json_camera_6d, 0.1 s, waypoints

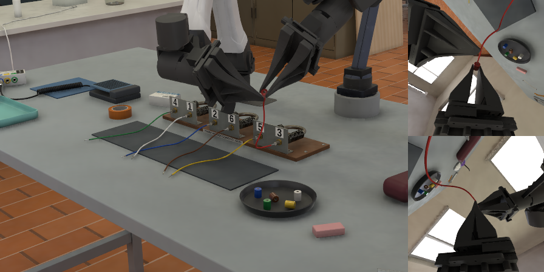R 96 -69 1210, 78 22 -59, 51 -77 38, 0. L 109 -80 1171, -67 67 -32, 74 61 -27, 11. Camera 1293, -4 -94 -33
{"right": {"position": [0.096, -0.069, 1.210], "rotation": [0.370, 0.596, 0.713, 0.505, -0.773, 0.384], "gripper": 0.000}, "left": {"position": [0.109, -0.080, 1.171], "rotation": [-0.016, 0.419, 0.908, 0.744, 0.612, -0.269], "gripper": 0.011}}

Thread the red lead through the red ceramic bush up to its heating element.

{"right": {"position": [0.096, -0.069, 1.210], "rotation": [0.372, 0.595, 0.712, 0.507, -0.773, 0.382], "gripper": 0.000}, "left": {"position": [0.109, -0.080, 1.171], "rotation": [-0.015, 0.418, 0.908, 0.744, 0.612, -0.269], "gripper": 0.008}}
